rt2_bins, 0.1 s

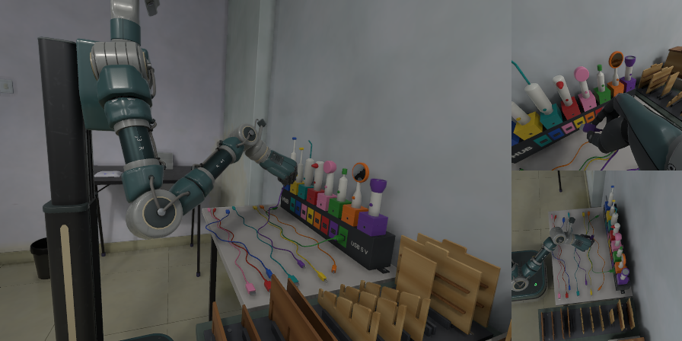R 538 -112 190, 47 48 -74, 72 -69 0, 5, tips 17 32 124, 16 58 126, 7 45 63, -10 43 56, -22 42 51. Base. Camera 153 -820 355, 35 92 -17, 94 -34 6

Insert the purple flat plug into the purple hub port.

0 131 117 124 127 128 113 255 128 126 129 128 130 129 128 128 128 128 128 128 128 128 128 128 128 128
